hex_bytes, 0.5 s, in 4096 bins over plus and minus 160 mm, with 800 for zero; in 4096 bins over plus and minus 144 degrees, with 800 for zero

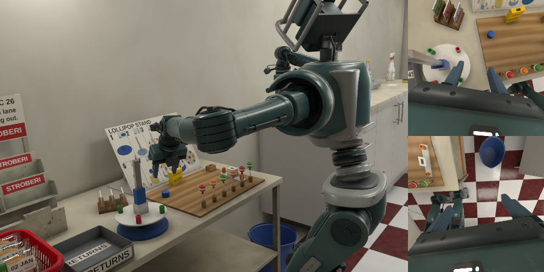R 345 247 1610, 0 100 0, 53 0 85, 110. L -152 386 1120, -23 84 50, 90 -1 44, 54. Base. Camera 565, -1 24 97, 100 6 0

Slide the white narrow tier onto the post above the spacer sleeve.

800800800800800800000A2CD8DB4673C7F992E815800800800
